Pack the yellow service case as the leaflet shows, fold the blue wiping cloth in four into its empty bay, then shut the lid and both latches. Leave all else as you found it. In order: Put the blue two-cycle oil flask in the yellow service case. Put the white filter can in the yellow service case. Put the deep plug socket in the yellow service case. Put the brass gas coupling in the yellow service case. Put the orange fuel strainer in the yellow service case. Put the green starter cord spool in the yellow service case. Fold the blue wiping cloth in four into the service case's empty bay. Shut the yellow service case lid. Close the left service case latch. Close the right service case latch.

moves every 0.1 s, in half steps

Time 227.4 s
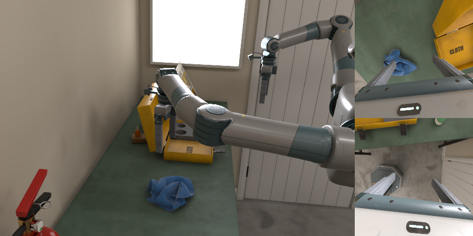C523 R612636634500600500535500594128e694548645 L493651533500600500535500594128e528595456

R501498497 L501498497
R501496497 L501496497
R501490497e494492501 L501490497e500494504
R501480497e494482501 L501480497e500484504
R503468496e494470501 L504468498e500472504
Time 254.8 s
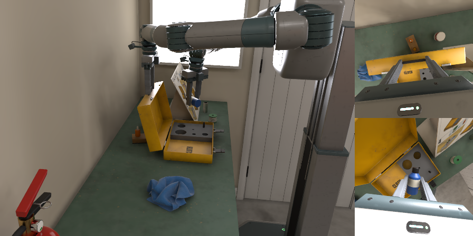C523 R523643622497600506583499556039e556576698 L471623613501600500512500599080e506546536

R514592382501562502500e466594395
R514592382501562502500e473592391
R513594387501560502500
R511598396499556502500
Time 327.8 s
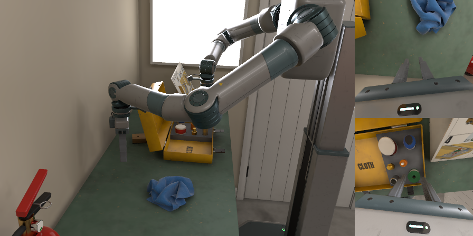C523 R540666640500600500537500593054e573571713 L453661520501600496515495401035e523590475

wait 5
R504498499
hold
hold
hold
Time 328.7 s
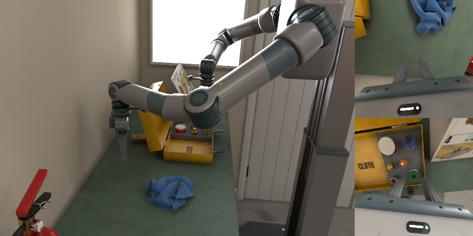C523 R540666640501600500537500593054e573571713 L452661520501600496515495401035e523590475

hold
B496500500
B484500501
R504498499 B468500501
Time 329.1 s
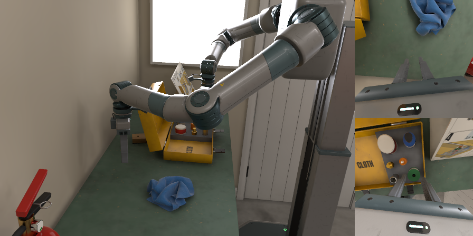C523 R543666640501600500537500593054e575570713 L455662520502600495515495401035e525590475

B454500501
B448500502
B450499502
B459499501
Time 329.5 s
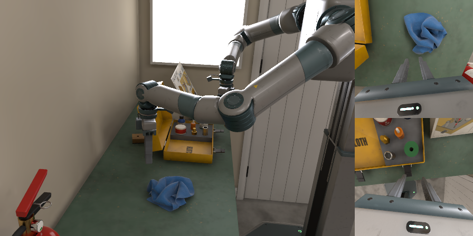C523 R566665637500600500537500593054e595570711 L479660516500600496516496401035e546590471

B475500501
hold
hold
hold
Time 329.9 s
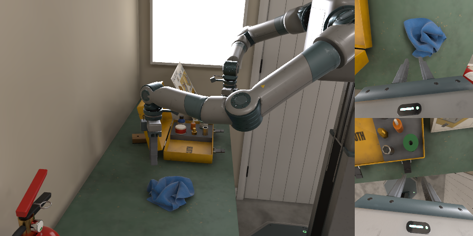C523 R567666636501600500537500593054e600571709 L481662516501600496516495401035e552590472

hold
hold
hold
hold
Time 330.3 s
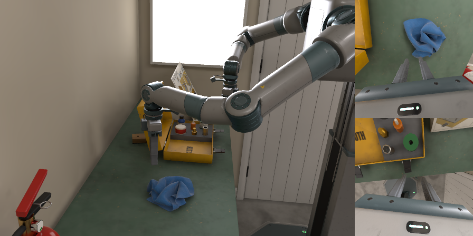C523 R569665636500600500537500593054e600570710 L482661516501600496516496401035e552590471

hold
hold
hold
hold
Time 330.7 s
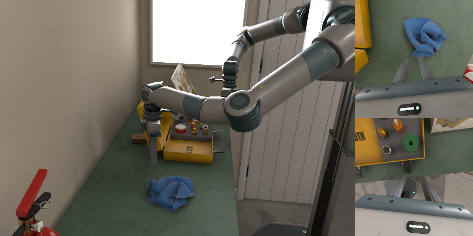C523 R568666636501600500537500593054e600571710 L481661516501600496516495401035e552590471

hold
hold
L504536499500492500500
L504576499500484500500
